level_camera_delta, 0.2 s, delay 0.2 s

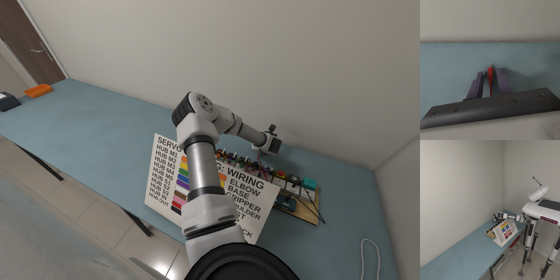R 260 625 578, 11 74 66, 98 0 -17, 28. Base. Camera 645, 0 71 71, 100 0 0

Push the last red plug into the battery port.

R500505502500500500472 B500500500
